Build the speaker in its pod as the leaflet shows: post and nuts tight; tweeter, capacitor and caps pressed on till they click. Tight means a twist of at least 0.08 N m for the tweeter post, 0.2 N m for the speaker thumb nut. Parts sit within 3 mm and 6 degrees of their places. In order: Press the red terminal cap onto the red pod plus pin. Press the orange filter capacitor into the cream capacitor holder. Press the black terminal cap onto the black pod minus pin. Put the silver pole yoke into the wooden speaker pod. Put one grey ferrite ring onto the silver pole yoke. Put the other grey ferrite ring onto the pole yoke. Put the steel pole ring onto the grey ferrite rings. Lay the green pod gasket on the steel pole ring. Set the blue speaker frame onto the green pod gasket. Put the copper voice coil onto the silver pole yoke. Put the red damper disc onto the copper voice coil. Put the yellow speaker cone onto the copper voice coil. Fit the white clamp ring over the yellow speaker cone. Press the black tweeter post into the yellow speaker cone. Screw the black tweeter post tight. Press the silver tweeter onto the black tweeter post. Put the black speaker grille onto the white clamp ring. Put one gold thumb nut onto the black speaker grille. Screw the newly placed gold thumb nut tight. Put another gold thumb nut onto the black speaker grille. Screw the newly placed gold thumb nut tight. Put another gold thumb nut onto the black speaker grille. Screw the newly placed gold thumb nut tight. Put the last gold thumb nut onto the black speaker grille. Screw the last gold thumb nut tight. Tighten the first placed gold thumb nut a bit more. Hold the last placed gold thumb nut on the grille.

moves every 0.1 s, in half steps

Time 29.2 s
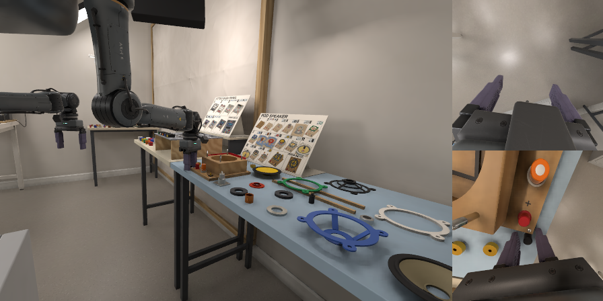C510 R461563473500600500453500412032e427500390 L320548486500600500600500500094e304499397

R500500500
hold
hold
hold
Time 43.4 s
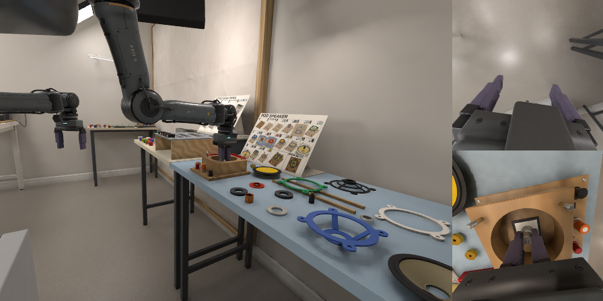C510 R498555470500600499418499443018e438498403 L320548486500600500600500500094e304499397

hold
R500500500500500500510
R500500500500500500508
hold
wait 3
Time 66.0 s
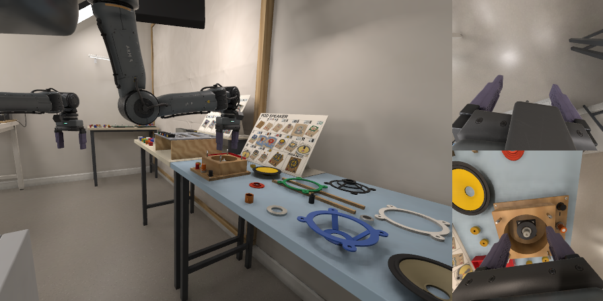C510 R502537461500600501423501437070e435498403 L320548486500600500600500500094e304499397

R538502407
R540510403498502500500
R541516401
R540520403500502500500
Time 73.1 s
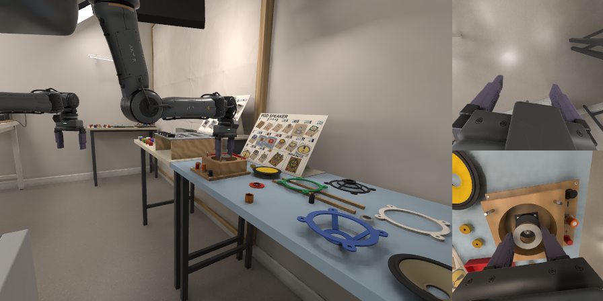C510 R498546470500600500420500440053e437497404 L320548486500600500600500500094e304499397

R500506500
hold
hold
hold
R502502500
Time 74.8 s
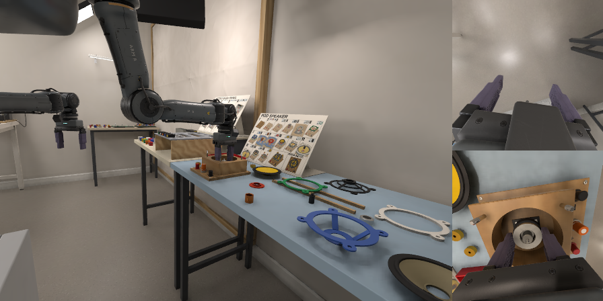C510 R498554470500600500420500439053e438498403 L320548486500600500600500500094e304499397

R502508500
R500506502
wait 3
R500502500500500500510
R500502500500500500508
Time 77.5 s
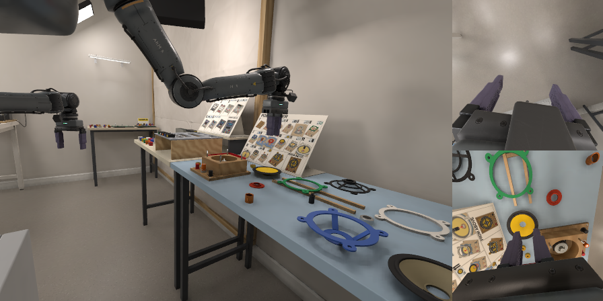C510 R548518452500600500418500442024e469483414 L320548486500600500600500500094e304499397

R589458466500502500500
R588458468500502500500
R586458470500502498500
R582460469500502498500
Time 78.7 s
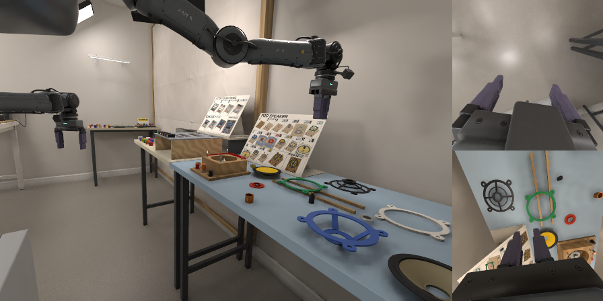C510 R583501439500600500417500445024e498453410 L320548486500600500600500500094e304499397

R500500500
R500502500 L500502500
R500510500e498512502 L500510500e500510500
R500520500e498524502 L500520500e500522500
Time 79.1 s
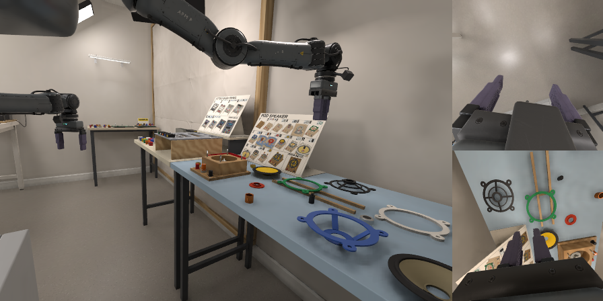C510 R583503439500600500417500445024e498454410 L320550486500600500600500500094e304500397

R500530500e500532500 L500530500e500532500
R500538500e500538500 L500538500e500538500
R500546500e500542500 L500546500e500540498
R500548500e500542498 L500548500e500540498
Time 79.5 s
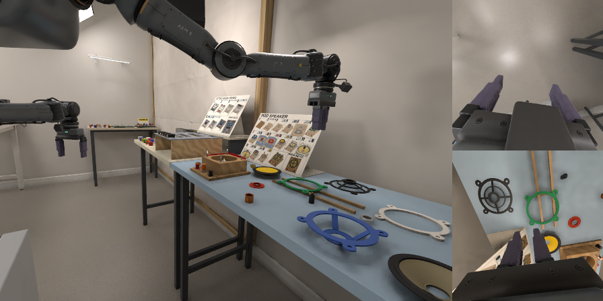C510 R583512439500600500417500445024e498463410 L320559486500600500600500500094e304508397

R500546500e500540498 L500546500e500540498
R502542500e500540500 L500542500e500540498
R500540500e500540500 L500540500e500540500
R500536500e500540500 L500536500e500540500
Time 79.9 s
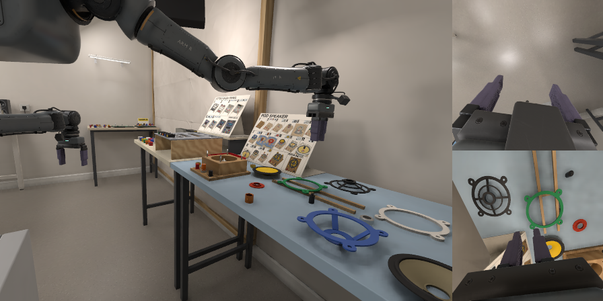C510 R583522439500600500417500445024e498472410 L320569486500600500600500500094e304517397

R500538500e500540500 L500538500e500540500
R500540500e500540500 L500542500e500540500
R500540500e500540500 L500540500e500540500
R500540500e500540500 L500538500e500540500
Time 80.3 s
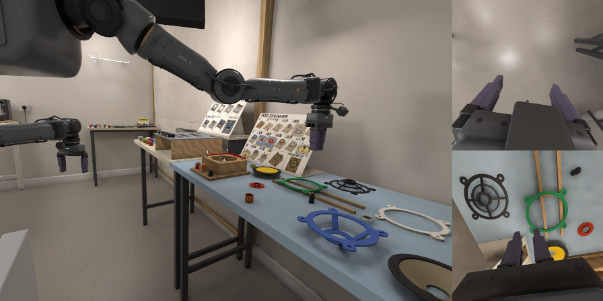C510 R583530438500600500417500445024e498481410 L320577486500600500600500500094e304526397

R500540500e500540500 L500540500e500540500
R500540500e500540500 L500540500e500540500
R500540500e500540500 L500540500e500540500
R500538500e500540500 L500538500e500540500
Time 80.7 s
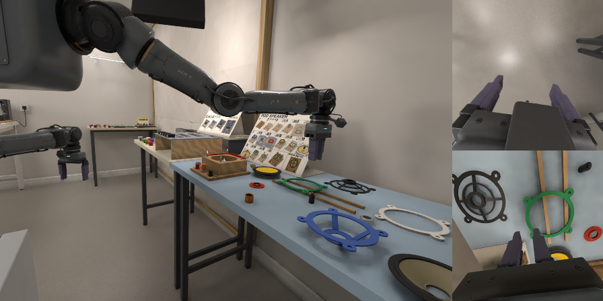C510 R583540438500600500417500445024e498490410 L320587486500600500600500500094e304535397

R500538500e500540500 L500538500e500540500
R500538500e500540500 L500538500e500540500
R500540500e500540500 L500540500e500540500
R500540500e500540500 L500540500e500540500
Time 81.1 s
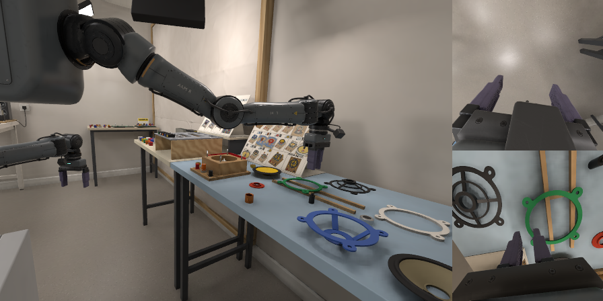C510 R583549438500600500417500445024e498499410 L320596486500600500600500500094e304544397

R500536500e500540500 L500536500e500540500
R500526500e500538502 L500526500e500540500
R500514500e500524502 L500514500e500526500
Le500508500
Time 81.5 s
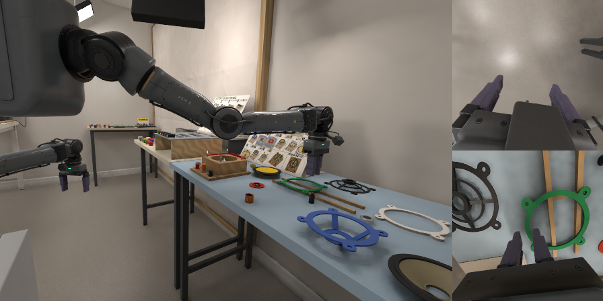C510 R583554438500600500417500445024e498507410 L320600486500600500600500500094e304552397

hold
hold
hold
R500512498
R500522498
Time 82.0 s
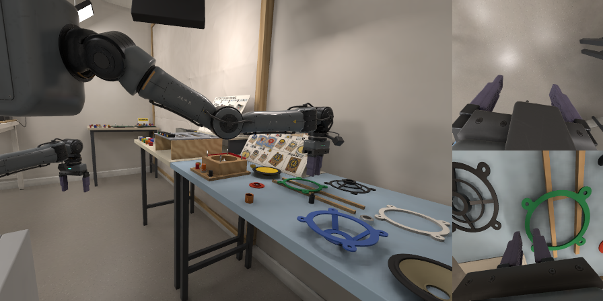C510 R583555438500600500417500445024e498506410 L320600486500600500600500500094e304552397

R500528498
R500530498
R500522498
R500514500
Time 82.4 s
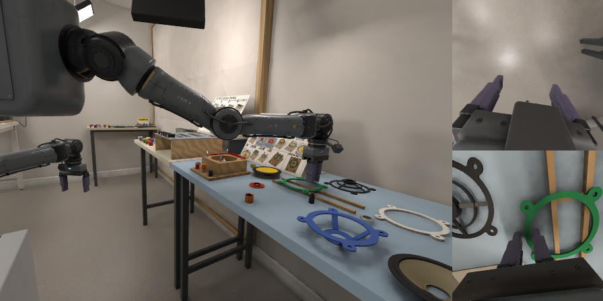C510 R583560438500600500417500445024e498507410 L320600486500600500600500500094e304552397

hold
hold
R500500500500500500476
hold
hold
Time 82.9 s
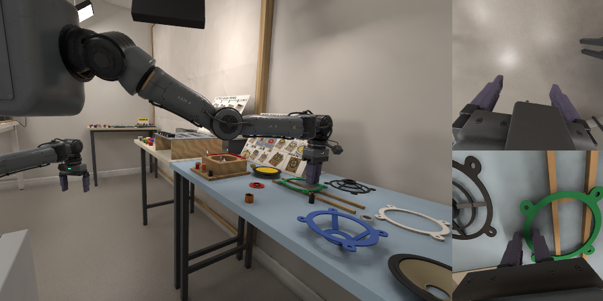C510 R583561438500600500417500445024e498507409 L320600486500600500600500500094e304552397

hold
hold
hold
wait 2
R500498500 L500498500
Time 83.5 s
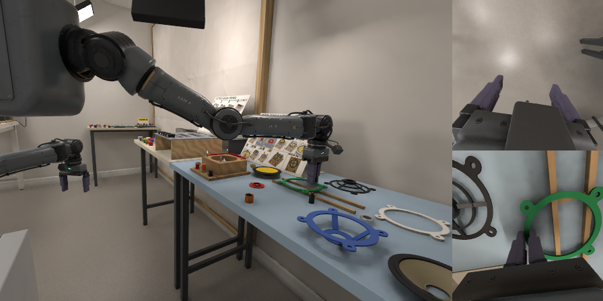C510 R583561438500600500417500445011e498507409 L320600486500600500600500500094e304552397

R500490500e500490500 L500492500e500490500
R500480500e500478500 L500480500e500478500
R500470500e500468500 L502470500e500468500
R500462500e500464500 L502462500e500462500
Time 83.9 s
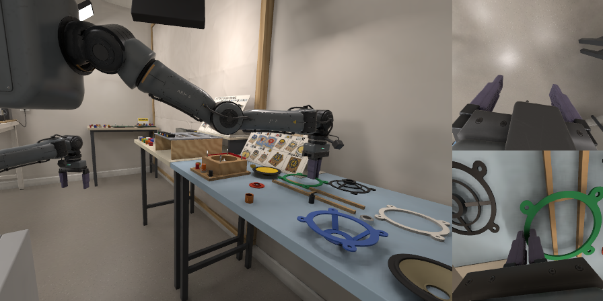C510 R583556438500600500417500445011e498503409 L320595486500600500600500500094e304548397

R500452500e500460500 L500454500e498460500
R500452500e500460500 L500452500e498460502
R500458500e500460500 L500456500e500460500
R500458500e500460500 L500458500e500460500
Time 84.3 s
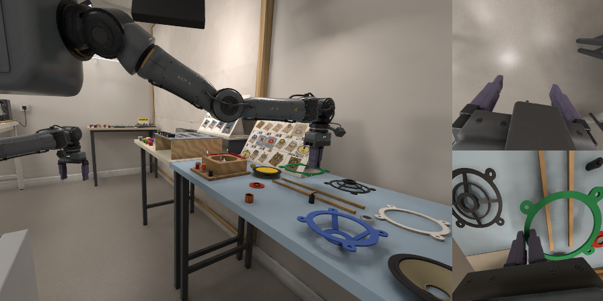C510 R583545438500600500417500445011e498494410 L320584486500600500600500500094e304539397

R500460500e500460500 L500462500e500460500
R500460500e500460500 L500462500e500460500
R500460500e500460500 L500460500e500460500
R500462500e500460498 L500462500e500460500
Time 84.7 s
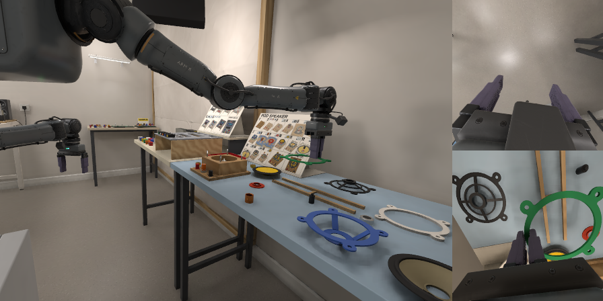C510 R583536438500600500417500445011e498485410 L320575486500600500600500500094e304530397

R500462500e500460498 L500460500e500460500
R500458498e500460500 L500458500e500460500
R500460500e500460500 L500462500e500460500
R500462500e500460500 L500462500e500460500
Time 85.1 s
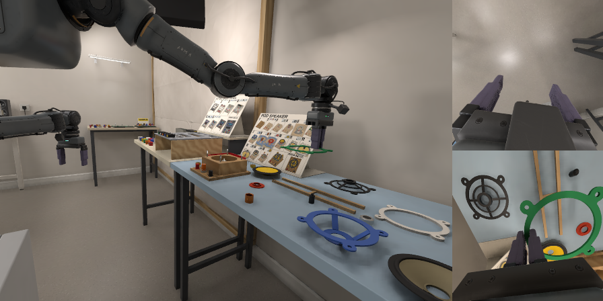C510 R583527438500600500417500445011e498476410 L320567486500600500600500500094e304521397

R500462500e500460500 L500462500e500460500
R500458500e500460500 L500460500e500460500
R500460500e500460500 L500460500e500460500
R500460500e500460500 L500460500e500460500
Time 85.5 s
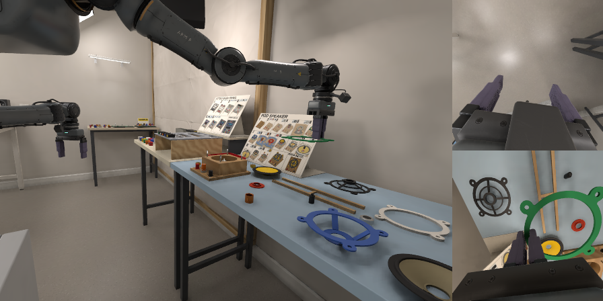C510 R583518438500600500417500445011e498467410 L320557486500600500600500500094e304512397

R500462500e500460500 L500460500e500460500
R500462500e500460500 L500460500e500460500
R500464500e500460500 L500466500e500460498
R500472500e500460498 L500474500e500460498
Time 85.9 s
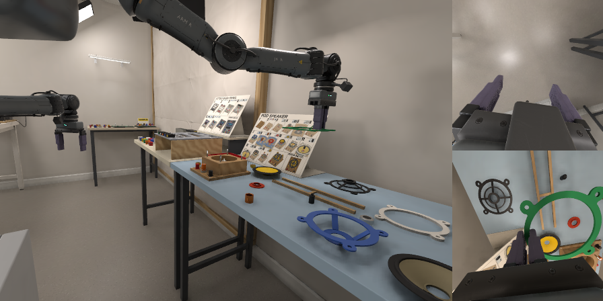C510 R583510438500600500417500445011e498458410 L320549486500600500600500500094e304503397

R500484500e500474498 L500484500e500474498
hold
hold
hold
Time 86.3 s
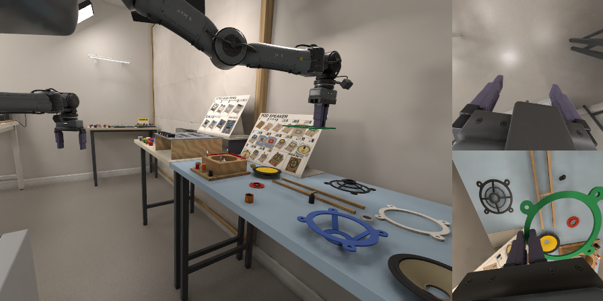C510 R583509438500600500417500445011e498455409 L320548486500600500600500500094e304499397

hold
R498500502
R489502506
R475508514
R453518527
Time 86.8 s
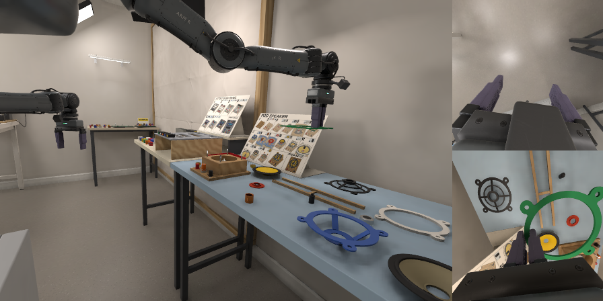C510 R581509439500600500417500445011e496458410 L320548486500600500600500500094e304499397

R433524538
R420530546
R413530548
R413530550
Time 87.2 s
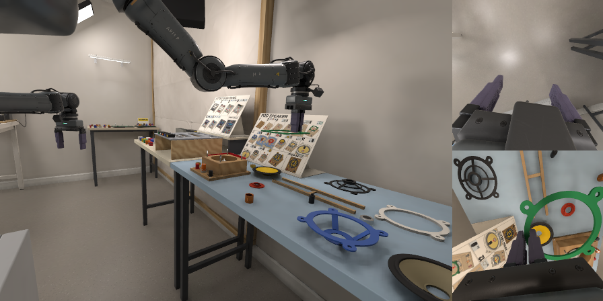C510 R564515449500600500417500445011e482474413 L320548486500600500600500500094e304499397

R413532548
R413532548500498502500
R413530550
R415530551
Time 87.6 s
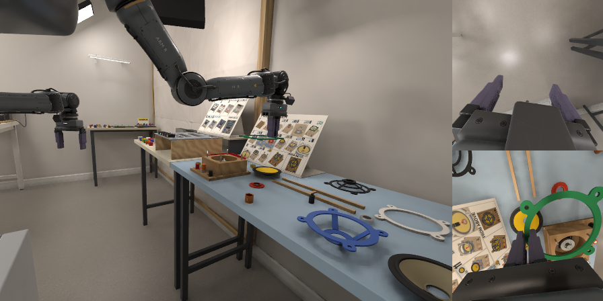C510 R544522460500600500417500444011e468484416 L320548486500600500600500500094e304499397

R415530549
R413530549
R415530549500498500500
R419530548
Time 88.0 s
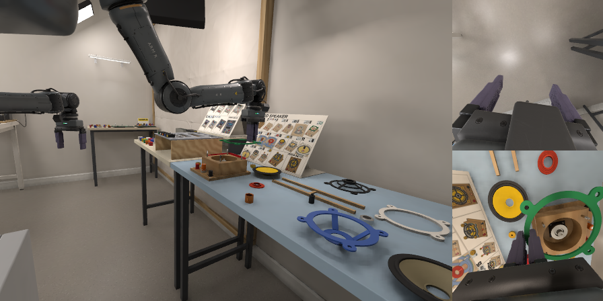C510 R525529471500600500417500444011e456490416 L320548486500600500600500500094e304499397

R428528541
R446528532
R464526520
R480520511
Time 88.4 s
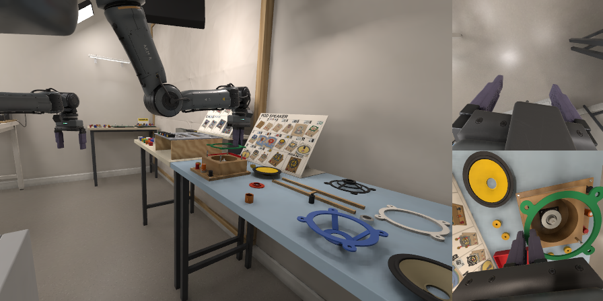C510 R512536478500600500418500443011e449492415 L320548486500600500600500500094e304499397

R493516503
R500512500
R502510500
hold
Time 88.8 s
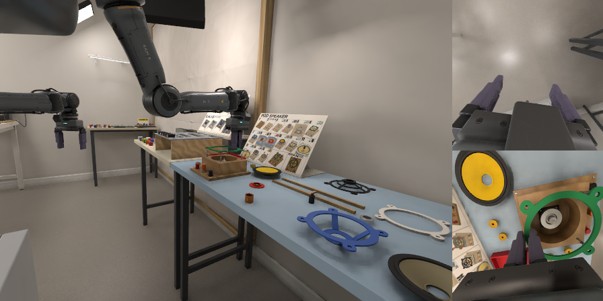C510 R511538479500600500418500443011e449492414 L320548486500600500600500500094e304499397

hold
hold
R500502498
R500506498
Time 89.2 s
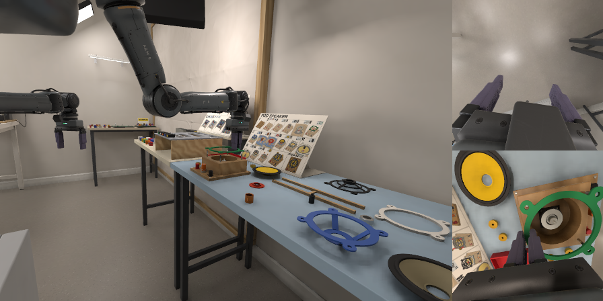C510 R511539479500600500418500443011e449492414 L320548486500600500600500500094e304499397

R500510498
R500510498
R500510498
R500510500
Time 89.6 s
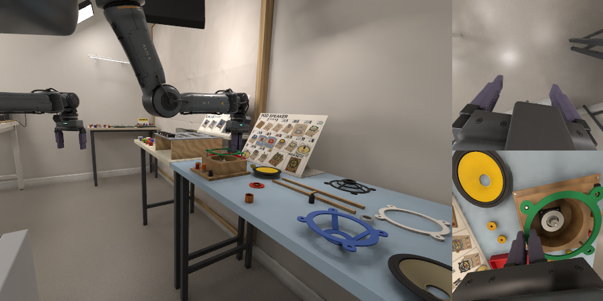C510 R511542478500600500418500443011e449493414 L320548486500600500600500500094e304499397

R500510500
R500510500
R500510500
R500510500
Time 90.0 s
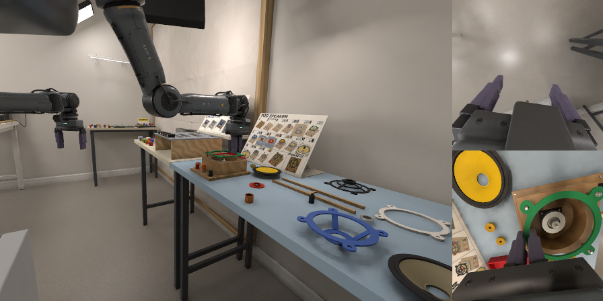C510 R511544478500600500418500443011e449493413 L320548486500600500600500500094e304499397

R500510500
R500510500
R500512500
R500510500
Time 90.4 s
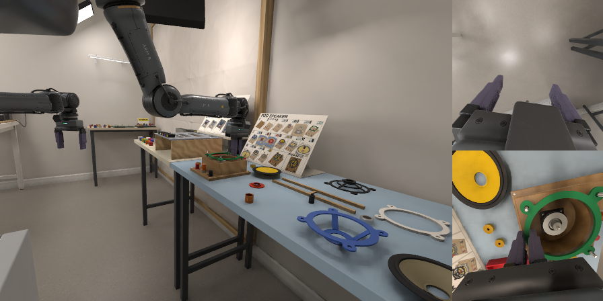C510 R511546478500600500418500443011e449493413 L320548486500600500600500500094e304499397

R500510500
R500510500
R500506500
R500502500
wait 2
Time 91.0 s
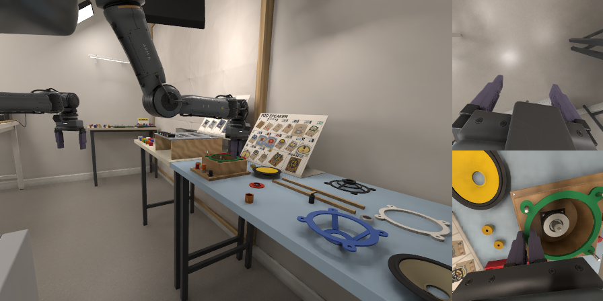C510 R511548478500600500418500443011e449493413 L320548486500600500600500500094e304499397

R500502500500498500510
R500502500500498500508
hold
hold
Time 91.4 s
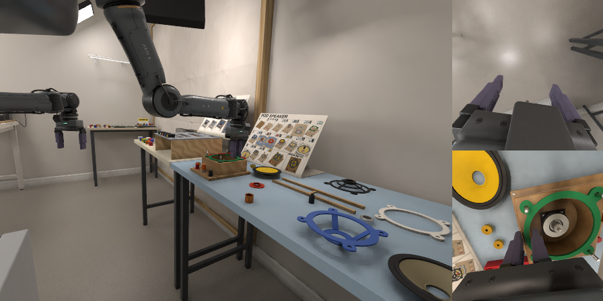C510 R511548478500600500418500443021e449493413 L320548486500600500600500500094e304499397

hold
R500500500
R500492500
R500478500
